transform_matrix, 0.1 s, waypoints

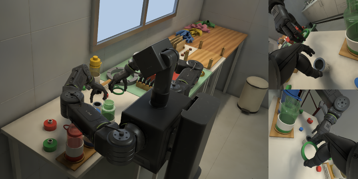R 403 -294 946, 1 0 -100, 67 74 0, 62, tips 13 3 105, 20 77 106, 5 77 105, -8 34 48, -18 35 43. L 470 -208 894, -1 1 -100, 47 88 0, 60, tips 12 -3 105, 20 -75 105, 5 -75 105, -8 -34 56, -18 -32 50. Base. Camera -254 817 1736, 39 -77 -51, -85 -52 13
right matrix: -0.744 0.668 0.008 0.403 0.668 0.744 -0.005 -0.294 -0.009 0.002 -1.000 0.946; gripper: 0.062; thumb: 0.013 0.003 0.105; index: 0.020 0.077 0.106; middle: 0.005 0.077 0.105; ring: -0.008 0.034 0.048; little: -0.018 0.035 0.043
left matrix: -0.883 0.469 -0.009 0.470 0.469 0.883 0.006 -0.208 0.011 0.000 -1.000 0.894; gripper: 0.060; thumb: 0.012 -0.003 0.105; index: 0.020 -0.075 0.105; middle: 0.005 -0.075 0.105; ring: -0.008 -0.034 0.056; little: -0.018 -0.032 0.050
base: 0.000 0.000 0.000

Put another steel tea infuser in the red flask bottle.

right matrix: -0.931 0.365 0.006 0.378 0.365 0.931 0.003 -0.218 -0.005 0.004 -1.000 0.998; gripper: 0.047; thumb: 0.014 0.021 0.104; index: 0.020 0.068 0.106; middle: 0.005 0.068 0.104; ring: -0.008 0.035 0.048
left matrix: -0.871 0.491 -0.001 0.474 0.491 0.871 0.006 -0.210 0.004 0.004 -1.000 0.890; ring: -0.008 -0.034 0.055; little: -0.018 -0.033 0.050
